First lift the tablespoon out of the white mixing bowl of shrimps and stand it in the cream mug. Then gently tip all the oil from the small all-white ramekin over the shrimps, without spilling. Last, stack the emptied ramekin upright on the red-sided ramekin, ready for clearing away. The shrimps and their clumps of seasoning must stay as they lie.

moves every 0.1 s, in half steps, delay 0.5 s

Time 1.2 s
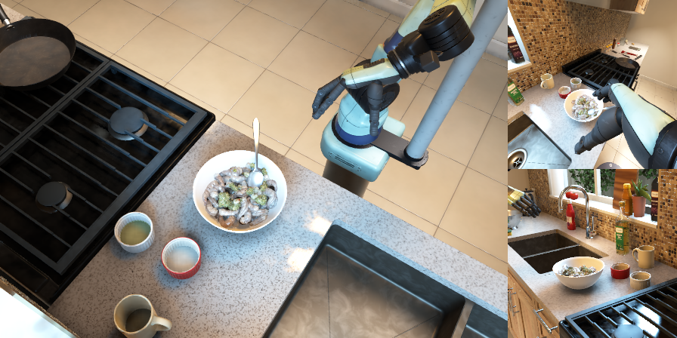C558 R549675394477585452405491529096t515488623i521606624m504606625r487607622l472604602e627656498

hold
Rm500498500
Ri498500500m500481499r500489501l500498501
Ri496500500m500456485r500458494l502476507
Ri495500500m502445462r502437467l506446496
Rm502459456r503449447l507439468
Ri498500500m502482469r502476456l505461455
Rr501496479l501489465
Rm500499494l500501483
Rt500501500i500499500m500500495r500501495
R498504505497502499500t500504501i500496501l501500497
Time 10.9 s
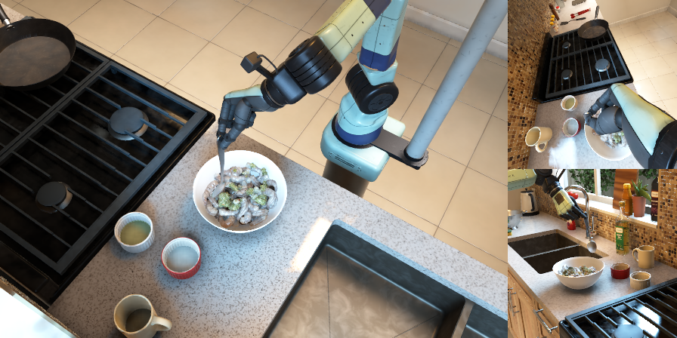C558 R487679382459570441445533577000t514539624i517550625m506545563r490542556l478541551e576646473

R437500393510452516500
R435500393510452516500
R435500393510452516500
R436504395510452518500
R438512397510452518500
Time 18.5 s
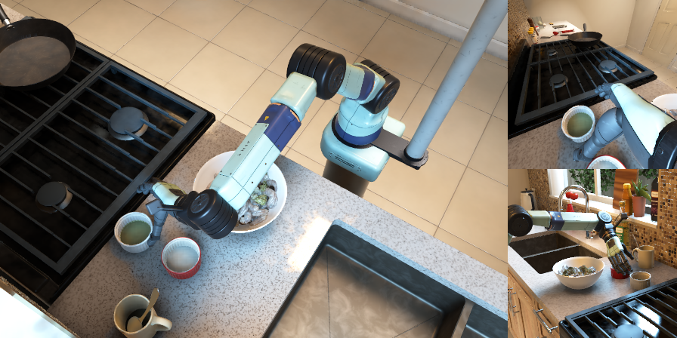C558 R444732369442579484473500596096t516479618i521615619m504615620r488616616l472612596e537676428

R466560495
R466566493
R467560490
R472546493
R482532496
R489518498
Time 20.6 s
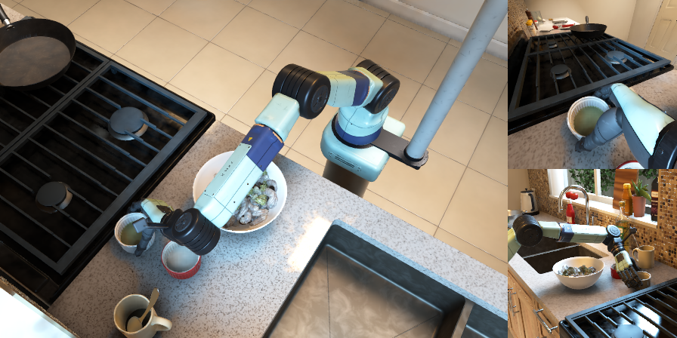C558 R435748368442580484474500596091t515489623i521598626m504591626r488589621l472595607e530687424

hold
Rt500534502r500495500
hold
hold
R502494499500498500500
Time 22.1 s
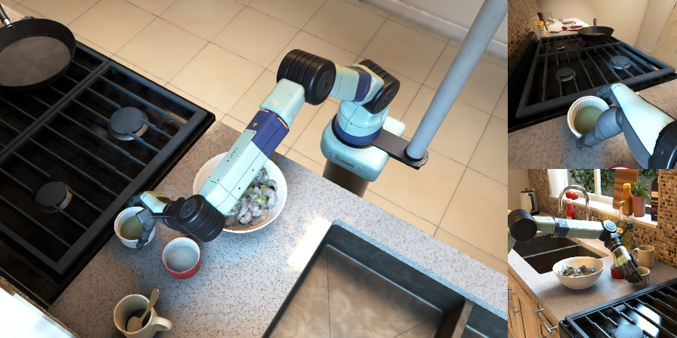C558 R436740369444580477463500593083t515495625i521594625m503593626r487589621l474585610e532680428

R545446539500450500500
R550454540500450500500
R553464543500450500500t502533501r501495500l499503499
R556476546500448500500
R559486547500450500500
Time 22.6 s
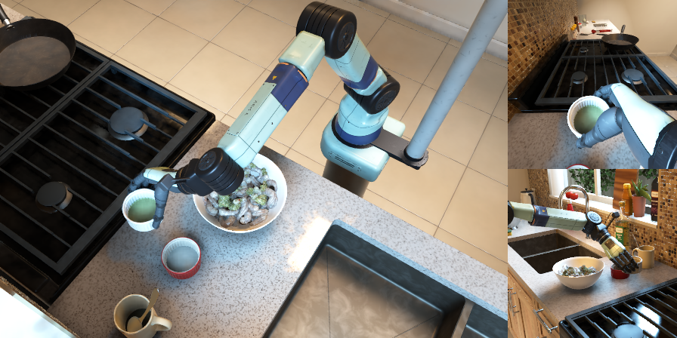C558 R443727374455580460434500575082t514496625i521594625m503593626r487589621l474585610e542663446

R561494548500450500500
R561498548500450500500
R559498547500452500500
R556498544500454500500e542490566
R550498540500458500500
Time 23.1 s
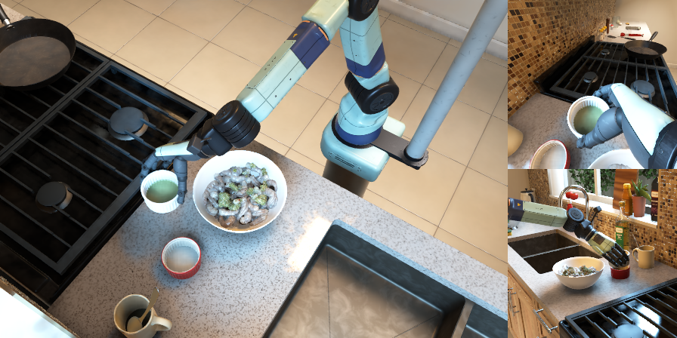C558 R454719382472580447412500547081t514496625i521593625m504592626r488588621l474584611e555652464

R547498539500460500500
R547498537503462501500
R549496536504462501500t503533502i499476499m501487499r500496500e517504562
R551494537511466500500e526502550
R554490538518472502500e541498532
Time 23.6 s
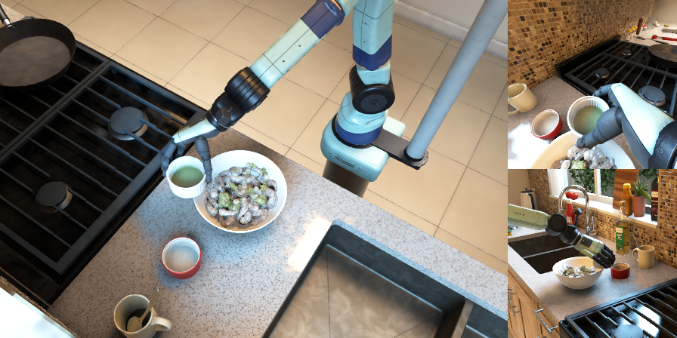C558 R467719391491580440401500515081t514496625i521593625m504592626r488588621l474584611e567647477

R553488537527480503500
R550490533532488506500e568490483
R541492526531494504500
R531494521527498503500
R520496514518500502500
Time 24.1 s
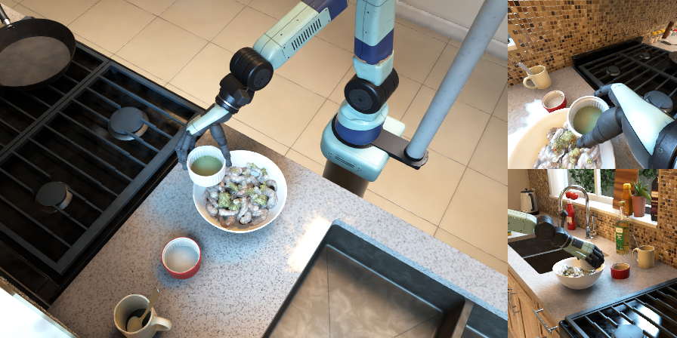C558 R478719398506582442401500490082t515496625i521593625m504592626r487588621l474584611e572647489

hold
hold
hold
Rt500533502i499475499
hold
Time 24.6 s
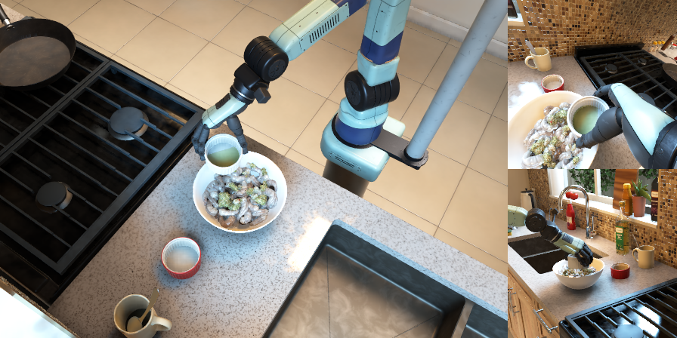C558 R486718405507591460401500483082t516496625i521593625m504592626r487588622l474584610e583646488

R499498498504500499500
R499496498511500500500
R501494496520500503500
R501490496529500505500
R502488493536500506500
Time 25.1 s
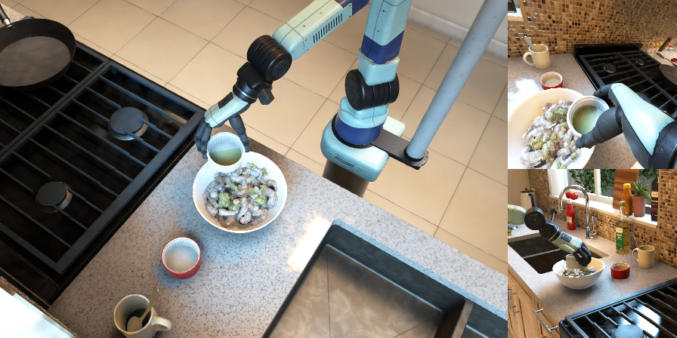C558 R487717405506592462401500483082t515495625i521593625m504592626r487588622l473585610e585646488

R500488489541500507500
R500488489543500508500
R500490489542500506500
R502492489541500507500
R502494489538500506500
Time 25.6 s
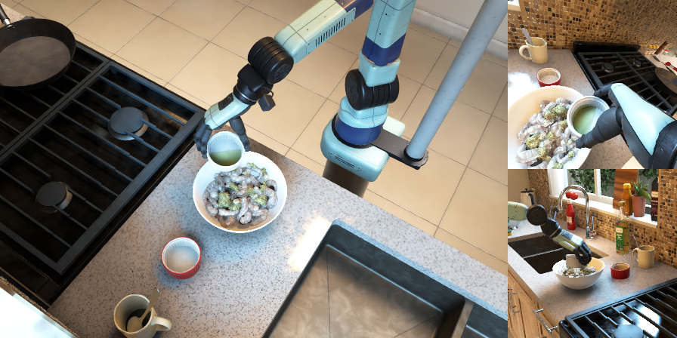C558 R487717405505596473401500483082t515495625i521593625m504592626r487588622l473585610e586645484

R502496489536500506500e516512431
R502496489534500505500t500532502r501496500e514512436
R500498489532500506500
R502498489529500505500
R500498489529500505500
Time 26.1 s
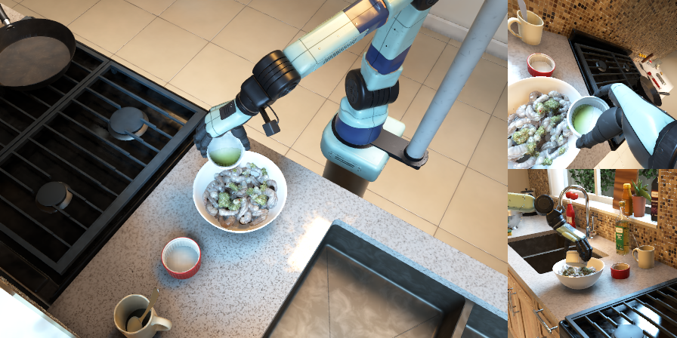C558 R487715404500600502401500483082t515495625i521593625m504592626r487588622l473585610e591645467

R502500489527500505500
R502500489527498505500
R502502489527500505500
R502502489527500503500
R502502489527500503500
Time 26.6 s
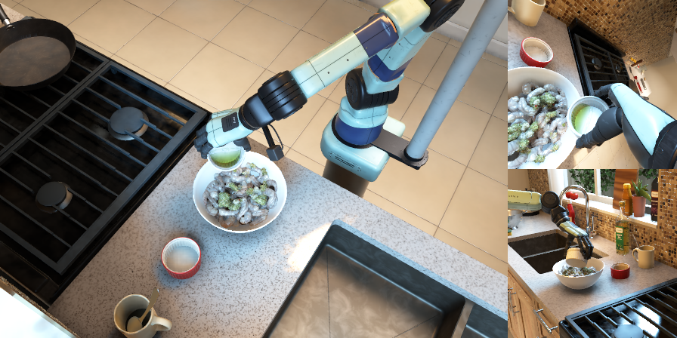C558 R488714403496597524401500483082t515495625i521593625m504592626r488588622l473585610e594648453

R502502489527500503500
R502504487527500505500
R502504487527500505500
R502506487527500505500
R502506489527500505500
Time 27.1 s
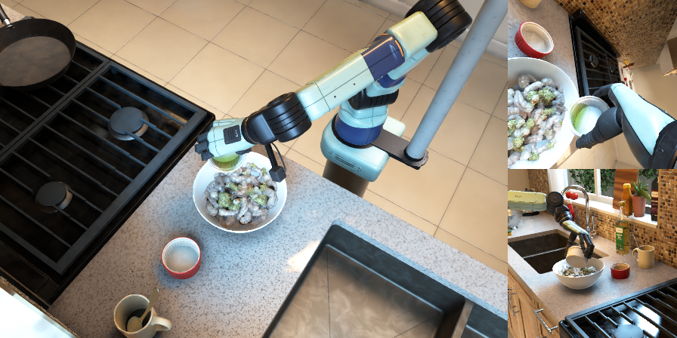C558 R488714402493590542401500483082t515495625i521593625m504592626r488588622l473586610e597652442

R502506487527500505500
R502506487529500505500
R502506487529500505500e501530455
R503508484529500505500e502530457
R504508486529500505500
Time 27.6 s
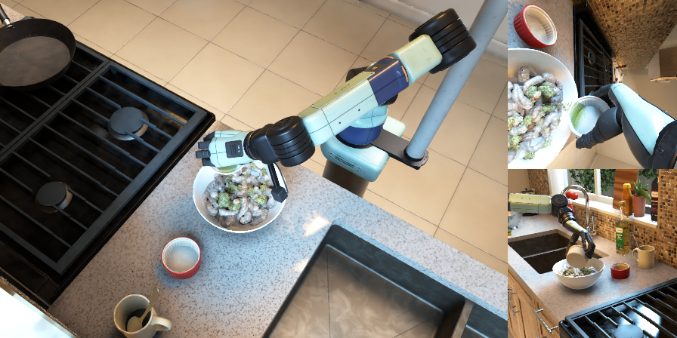C558 R488715400490581558401500483082t515495625i521593625m504592626r488587622l473586610e598657432

R503508484532500506500
R503506484534500505500
R502508482536500506500
R504506482538500506500
R503506480541500507500
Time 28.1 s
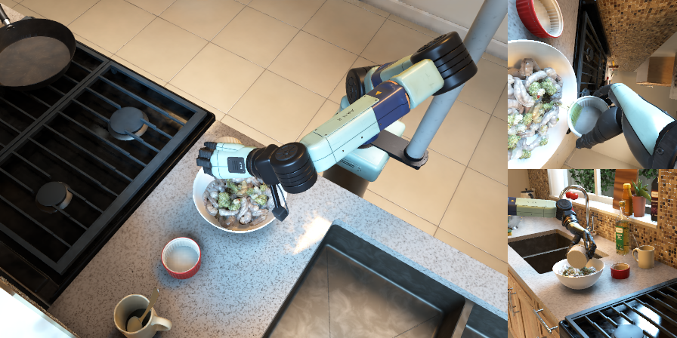C558 R489716398487567573401500483082t515495625i521593625m504592626r488587622l473586610e599663422

R504504482538500506500
R503502484534500505500
R502502489527500505500
R501502491520500503500t499531502i498474499
hold
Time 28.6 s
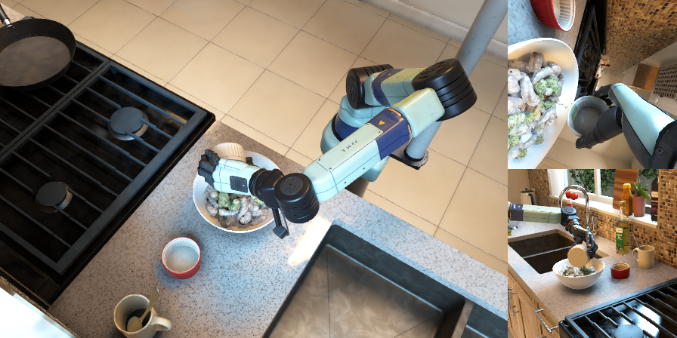C558 R489717395485547587401500483082t515495625i521593625m504592626r488587622l473586610e600671412

hold
hold
hold
hold
hold
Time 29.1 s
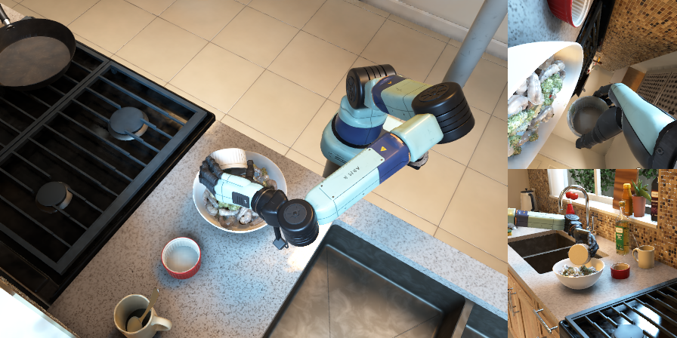C558 R490717392484528595401500483082t515495625i521593625m504592626r488587622l473586610e601680404

hold
hold
hold
hold
hold
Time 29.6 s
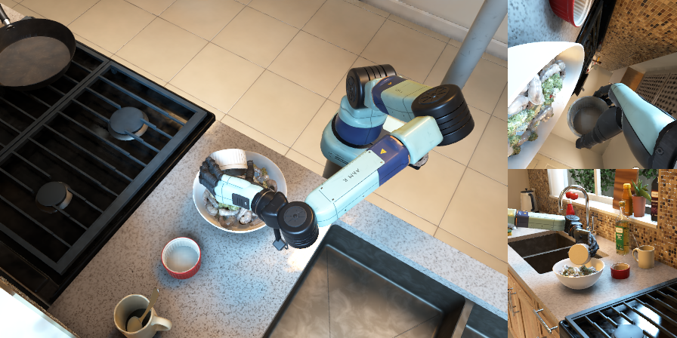C558 R490717392484527595401500483082t515495625i521593625m504592626r488587622l473586610e601681403

hold
hold
hold
hold
hold
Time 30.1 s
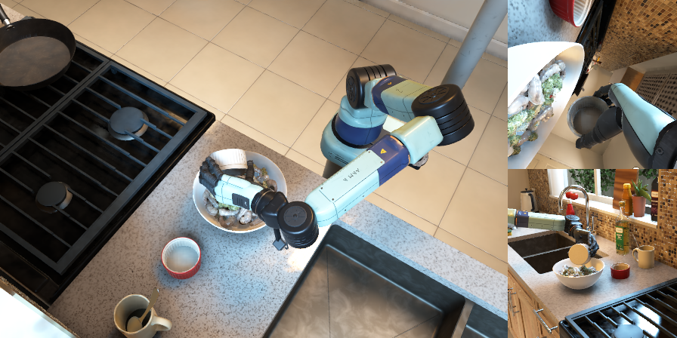C558 R490717392484527595401500483082t515495625i521593625m504592626r488587622l473586610e601680403

hold
hold
hold
hold
R499498503494500500500
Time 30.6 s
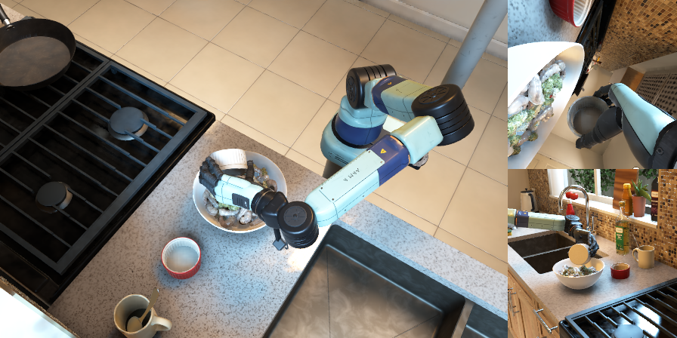C558 R490717392484527595401500483082t515495625i521593625m504592626r488587622l473586610e601680403

R498496507487500498500
R498494511475500496500
R497494516466500493500e492450545
R498492520458500494500e492440556
R497492522455500492500
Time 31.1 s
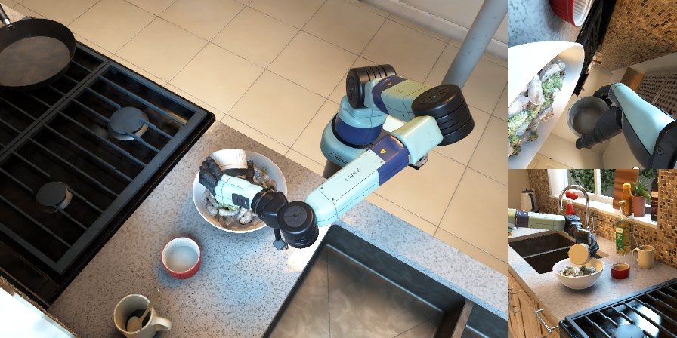C558 R490717392484527595401500483082t515495625i521593625m504592626r488587622l473586610e601680403

R497490522452500491500
R495488523451500492500
R495486523451500492500
R495484523451500492500
R495482521451500492500
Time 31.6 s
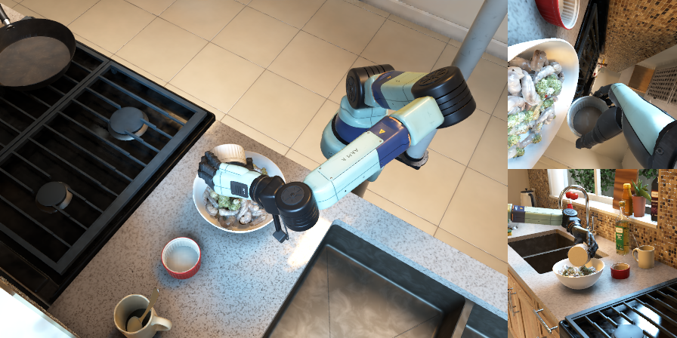C558 R489716395485546588401500483082t515495625i521593625m504592626r488587622l473586610e601674409

R495482517451500492500
R492486507451502494500
R485488495452506496500t498531502i500474499
R477492476453510498500e478482533
R471494459451512500500
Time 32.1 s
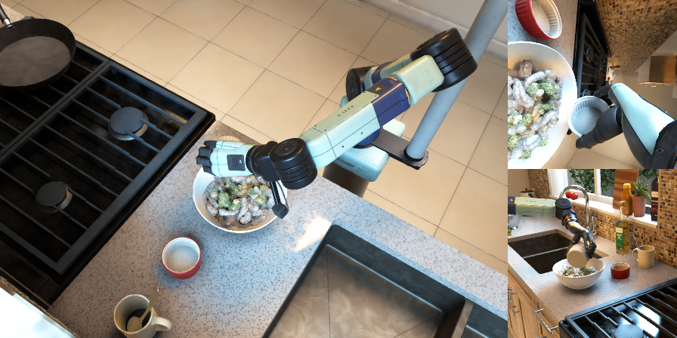C558 R488715398488573567401500483082t515495625i520593625m504592626r488587622l473586610e599662423

R469496447452514502500
R466500440452514502500
R466500438452516502500
R466502438452516502500
R466500438453516504500
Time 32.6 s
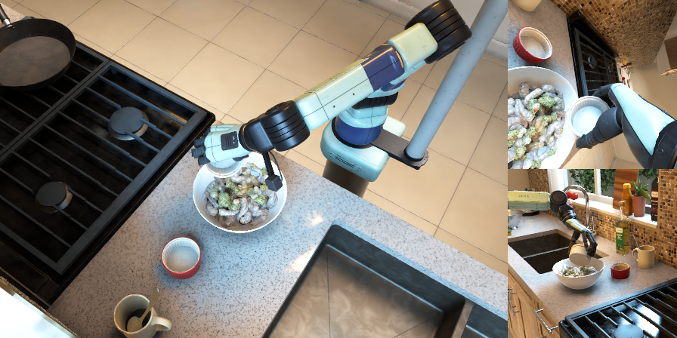C558 R486714397493592539401498486082t514495625i522593625m504592626r488587622l473586610e596654436

R466502438453516504500
R466502438455516503500e478508485
R467502437452516502500t501531502i498474499
R466502438452516502500
R467504437452516502500
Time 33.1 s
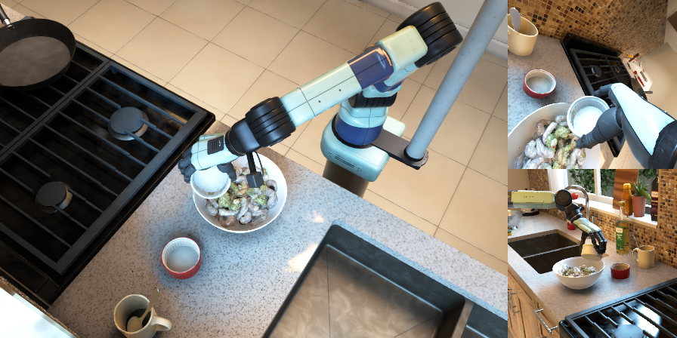C558 R479714384494600507400494498082t514495625i522593625m504592626r488588622l473586610e591655434

R466504438452516502500
R467506437452516502500
R469510441456514503500
R471520447461514503500
R477536457469510502500
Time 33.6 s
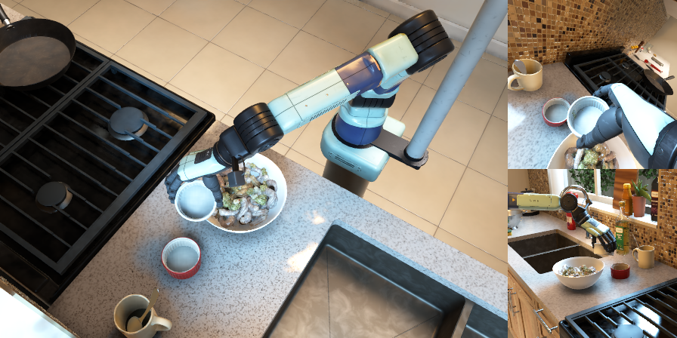C558 R472715370492596475401494511082t514495625i521593625m504592626r488587622l473586610e587657430

R482554468475508502500
R488564479
R495568485
R497558492t502531502m500488499
R499544496
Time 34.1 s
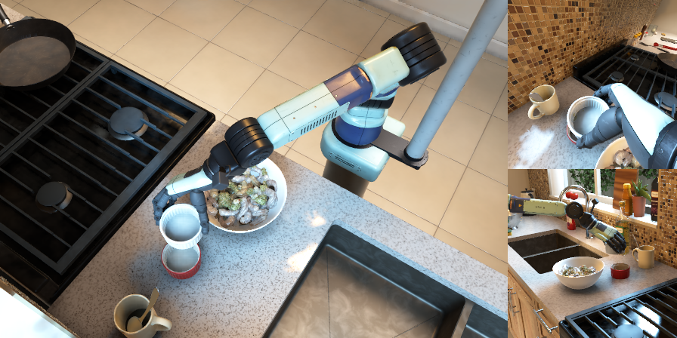C558 R466717356486584448403498523082t514495625i521592625m504592626r488587622l473586610e584660425

R499526498
hold
hold
hold
hold
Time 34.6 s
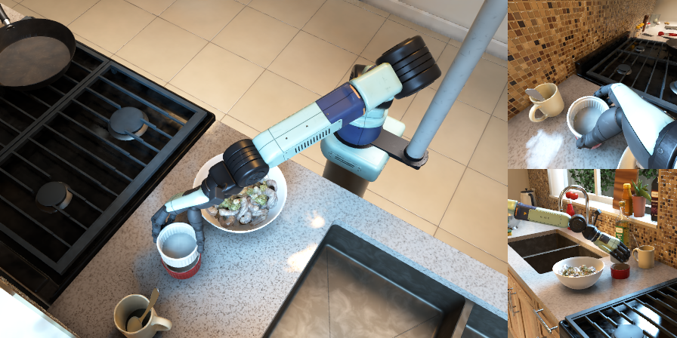C558 R464729352484580442403500525082t515495625i521593625m504592626r488587622l473586610e581664420

hold
hold
hold
hold
hold
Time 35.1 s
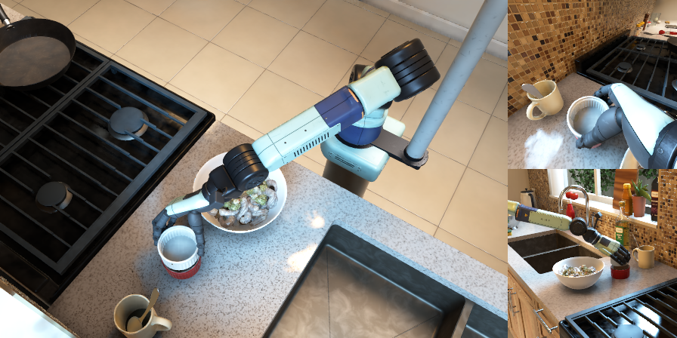C558 R463731352484580442403500525082t515495625i521593625m504592626r488587622l473586610e581665419

hold
hold
hold
hold
hold
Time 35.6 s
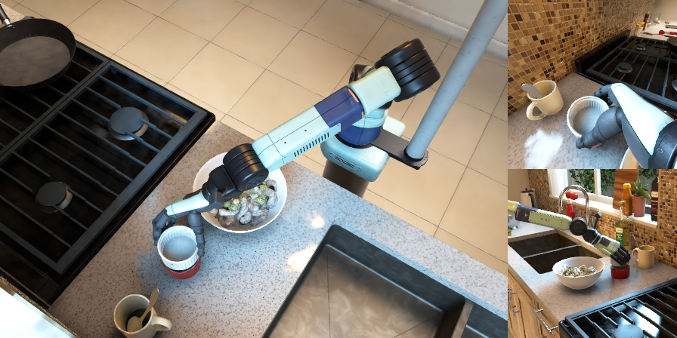C558 R463731352484580442403500525082t515495625i521593625m504592626r488587622l473586610e581665419

hold
hold
Rt500531502
hold
hold
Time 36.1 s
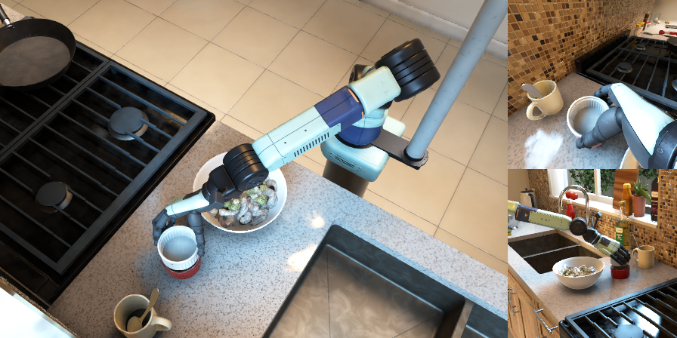C558 R463731352484580442403500525082t515495625i521593625m504592626r488587622l473586610e581665419

R500504500
R499508503
R499512503e492498503
R499514503
R501514502
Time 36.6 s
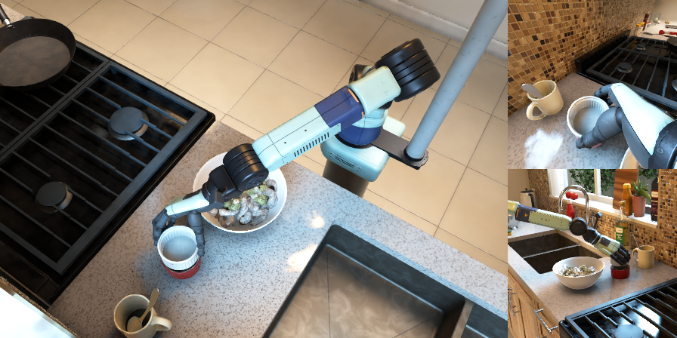C558 R463731352484580442403500525082t515495625i521593625m504592626r488587622l473586610e581665419

R501516502
R501514502
R500514500
R500514500
R500514500
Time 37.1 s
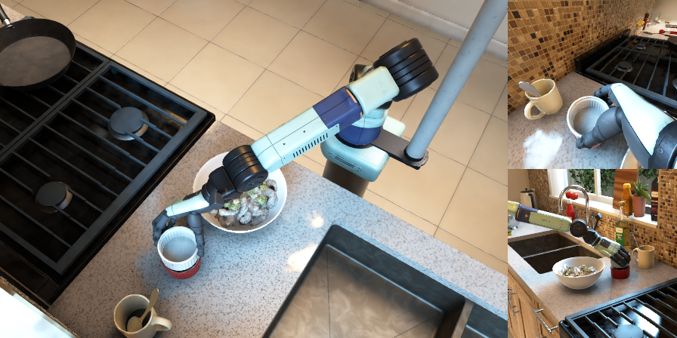C558 R463733352484580442403500525082t515495625i521593625m504592626r488587622l473586610e580665419

R500516500
R500498500
Rt497531502i499474499
hold
hold
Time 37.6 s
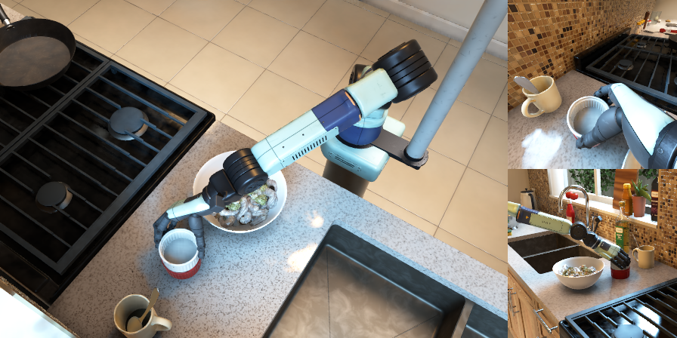C558 R463736352484580442403499525082t516495625i521593625m504592626r488587622l473586610e579665419

hold
hold
hold
hold
hold
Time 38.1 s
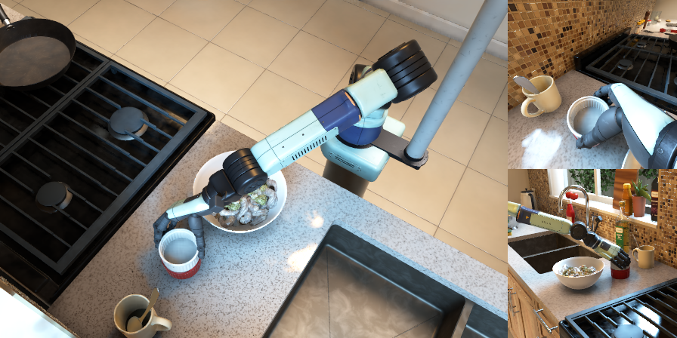C558 R463736352485580442403500525082t515495625i521592625m504592626r488587621l473586610e579665418

hold
Rt499520502i499483500m500492499r501498500
Rt500505501i500496500m500498500r500499500l500501500
Rt500499499i500502500m500502500r500502500
Rt500496498i500504500m500504500r500504500l500503499
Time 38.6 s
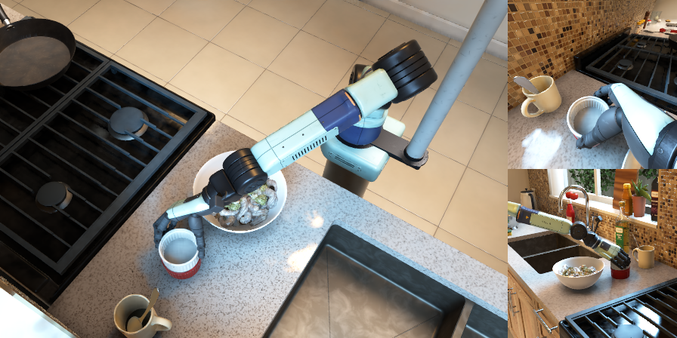C558 R463736352485580442403500525082t515495625i521592625m504592626r488587621l473586610e579665418

Rt500493497i500507500m500509500r500510500l500508497
Rt500485493i500519495m500520496r500523497l499521490
Rt497488494i500516495m500517496r500521496
Rt500495497i500510496
R500498500t503501502i500502499m500502499l500505497
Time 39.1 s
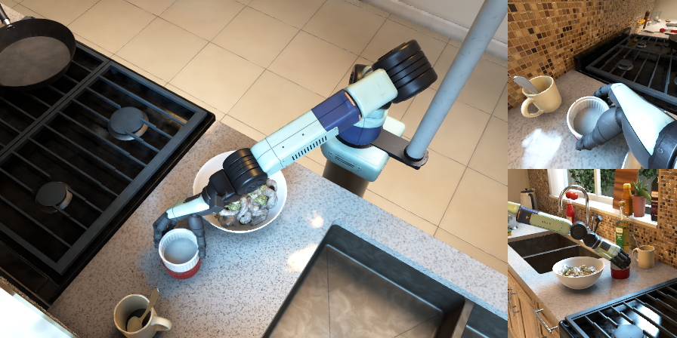C558 R463736352484580442403500525085t515493624i521594625m504593626r488588621l473587610e579665418

R501488504t503502502l500503498
R503472508t503501501
R506450517t499500500
R507430525
R511408538
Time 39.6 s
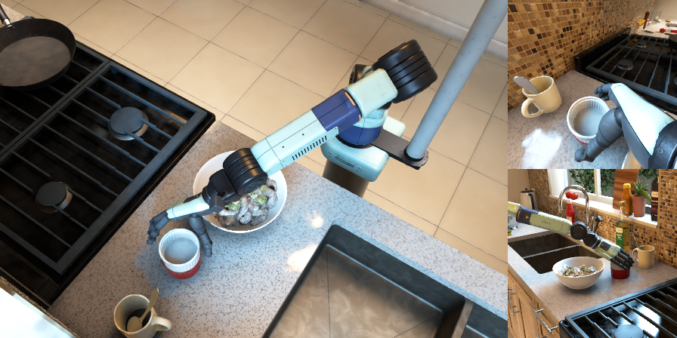C558 R463736352484580442403500525096t514480618i521613621m503613622r488613618l472608600e579665419

R512396547
R515388554
R514394552e521462567
R512410547
R508432535
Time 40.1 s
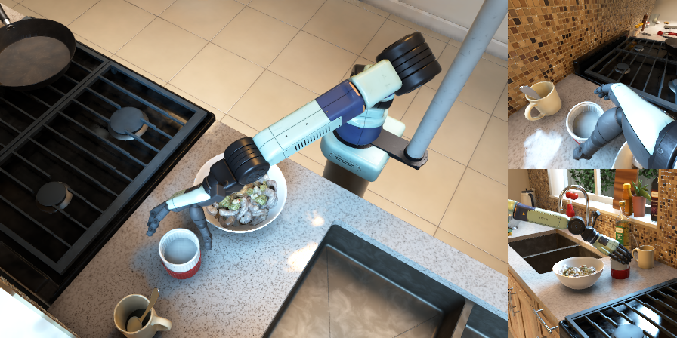C558 R464727355484580442403500525096t516481620i521613621m503613622r488613618l472610598e581663421

R505460520
hold
hold
hold
hold
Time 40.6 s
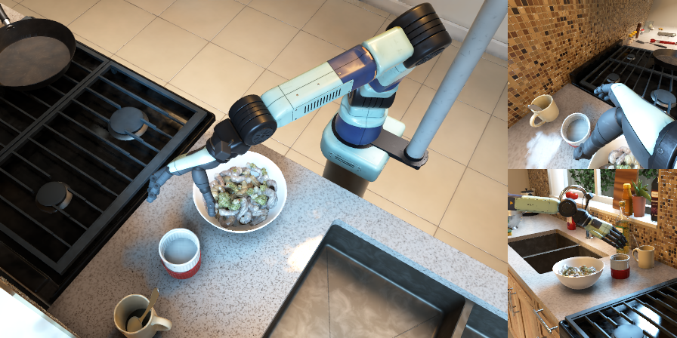C558 R467707365484580442403500525096t515481620i521613621m503613622r488613618l472610598e586655433

R500500500
hold
hold
hold
hold
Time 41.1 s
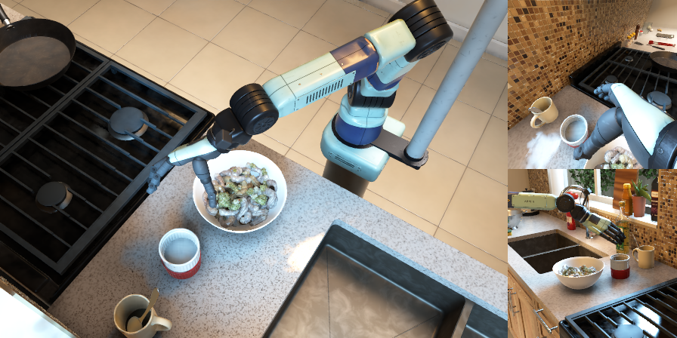C558 R467703367484580442403500525096t515481620i521613621m503613622r488613618l472610598e587654437

hold
hold
hold
hold
hold
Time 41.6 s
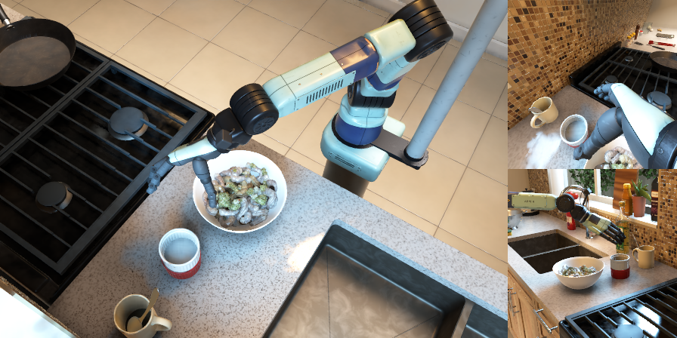C558 R467703367484580442403500525096t515481620i521613621m503613622r488613618l472610598e587654437

hold
hold
hold
hold
hold
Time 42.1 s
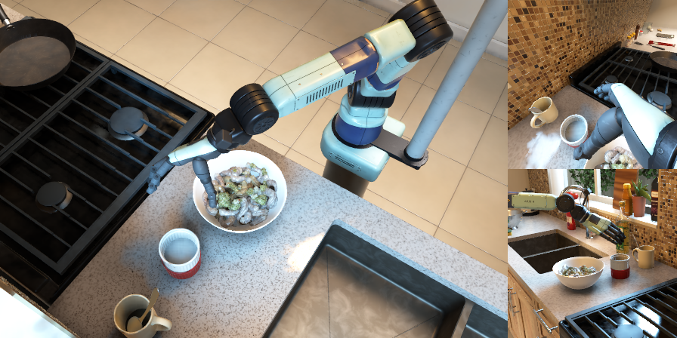C558 R467703367484580442403500525096t515481620i521613621m503613622r488613618l472610598e587654437

hold
hold
hold
hold
hold
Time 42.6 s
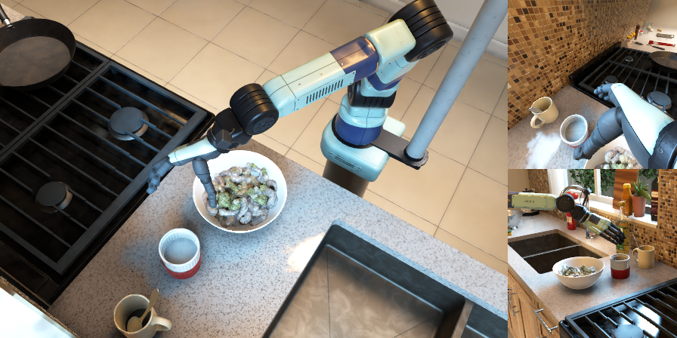C558 R467703367484580442403500525096t515481620i521613621m503613622r488613618l472610598e587654437

hold
hold
hold
hold
hold
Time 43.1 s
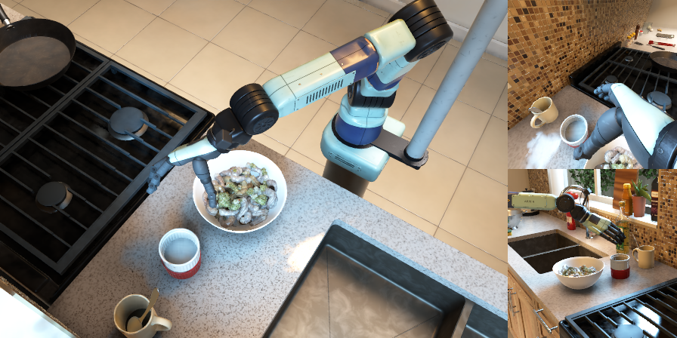C558 R467703367484580442403500525096t515481620i521613621m503613622r488613618l472610598e587654437

done
